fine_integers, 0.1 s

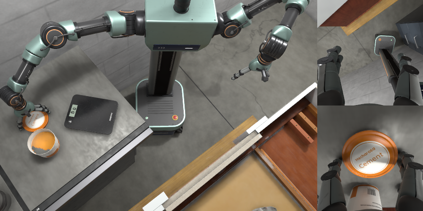R 415 -712 982, 8 7 -99, -64 77 0, 126, tips 0 -78 145, 12 75 146, -12 75 146. L 314 325 1229, 0 0 -100, 0 -100 0, 126, tips 0 75 145, 12 -74 147, -12 -74 147. Camera 880 -197 2235, -39 8 -92, 4 100 7
41465,-71157,98159,-10399,28573,561,12610,0,-7778,14452,1152,7460,14615,-1151,7476,14615,31421,32511,122886,-31406,-5,17,12610,0,7515,14544,1151,-7409,14653,-1151,-7410,14652

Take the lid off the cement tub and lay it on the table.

41439,-71083,98308,-10400,28570,558,12610,0,-7578,14552,1151,7360,14715,-1152,7276,14715,31408,32502,122891,-31416,-3,1,12610,0,7515,14544,1152,-7409,14652,-1151,-7410,14652
